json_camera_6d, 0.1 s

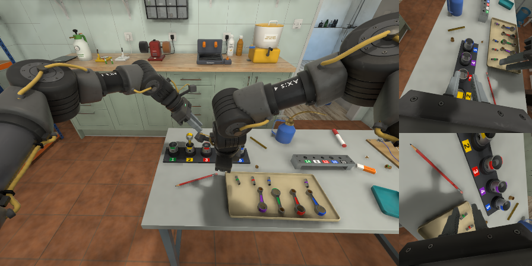R 85 110 595, 6 53 85, 20 -84 51, 29. L -3 -26 673, 64 61 46, -2 61 -79, 26. Base. Camera 1369, 0 -79 -61
{"right": {"position": [0.085, 0.110, 0.595], "rotation": [-0.978, -0.142, 0.155, 0.202, -0.837, 0.509], "gripper": 0.029}, "left": {"position": [-0.003, -0.026, 0.673], "rotation": [0.766, -0.501, -0.402, -0.015, 0.612, -0.791], "gripper": 0.026}, "base": [0.000, 0.000, 0.000]}

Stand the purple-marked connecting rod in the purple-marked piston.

{"right": {"position": [0.110, 0.118, 0.580], "rotation": [-0.992, 0.124, -0.008, -0.109, -0.834, 0.541], "gripper": 0.029}, "left": {"position": [0.042, -0.017, 0.678], "rotation": [0.765, -0.503, -0.402, -0.012, 0.613, -0.790], "gripper": 0.026}, "base": [0.000, 0.000, 0.000]}
